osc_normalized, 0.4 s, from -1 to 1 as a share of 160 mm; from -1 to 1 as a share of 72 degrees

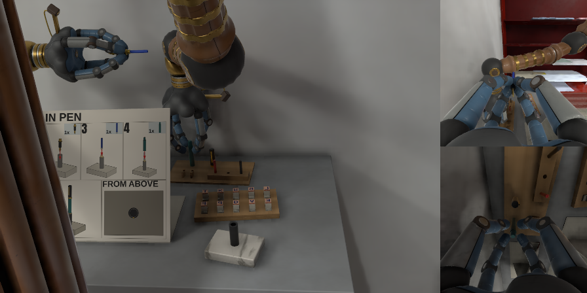R 742 -43 74, 3 1 -100, -77 64 -2, 30, tips 0 -25 179, 25 0 179, 0 25 179, -25 0 179. L 642 74 366, 10 -100 0, -70 -7 71, 5, tips 0 12 179, 14 -1 179, 0 -13 179, -11 -1 179. Base. Camera -423 -435 674, 86 23 -45, 22 -97 -7

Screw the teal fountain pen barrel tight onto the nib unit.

[-0.002, -0.005, -0.067, 0.000, 0.000, 0.000, 0.69, 0.000, 0.000, 0.000, 0.000, 0.000, 0.000, 0.000, 0.000, 0.000, 0.000, 0.000, 0.000, 0.000, 0.000, 0.000, 0.000, 0.000, 0.000, 1.00, 0.000, 0.000, 0.000, 0.000, 0.000, 0.000, 0.000, 0.000, 0.000, 0.000, 0.000, 0.000, 0.000, 0.000, 0.000]
